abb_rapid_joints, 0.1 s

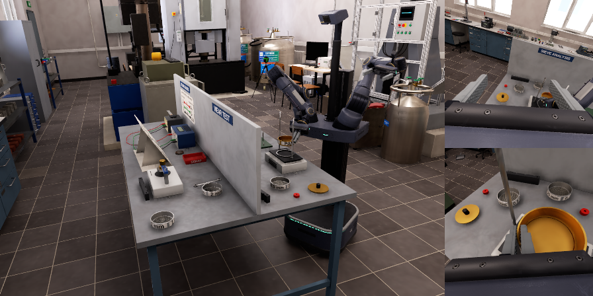R joints -9 58 27 128 41 -73 138, 464 -11 172, 83 7 -56, 9 -100 0, 6. L joints 19 -58 -25 123 37 65 110, 216 325 544, 93 -31 -18, -29 -95 12, 110. Torso joints 577. Base. Camera 2119 878 848, -70 -62 -36, -65 76 -4
T_ROB_R: MoveAbsJ [-9.1,57.7,26.5,128.3,40.7,-72.6,138.5], vmax, fine, tool0;
T_ROB_R: g_MoveTo 6.1;
T_ROB_L: MoveAbsJ [18.9,-58.4,-25.0,123.3,37.0,65.3,110.0], vmax, fine, tool0;
T_ROB_L: g_MoveTo 110.0;
Set_torso [576.7];
Set_base [0.0,0.0,0.0];

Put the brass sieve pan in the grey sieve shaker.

T_ROB_R: MoveAbsJ [-8.7,65.3,23.1,126.2,34.9,-76.0,142.1], vmax, fine, tool0;
T_ROB_R: g_MoveTo 0.2;
